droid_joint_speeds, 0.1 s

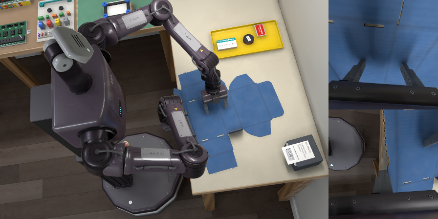R joints 76 11 -115 108 -67 -33 89, 327 -2 56, 21 2 -98, 97 11 21, 0. L joints 73 30 -111 78 -40 5 54, 503 76 17, 4 -38 -93, 99 12 0, 80. Torso joints 871. Base. Camera 380 -557 1561, -7 40 -91, 98 -13 -14

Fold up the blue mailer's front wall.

[0.21, -0.05, -0.01, -0.21, 0.12, 0.29, -0.18, 1.00, 0.00, 0.00, 0.00, -0.01, 0.00, 0.00, 0.00, 0.27, 0.001, 0.000, 0.000, 0.00]
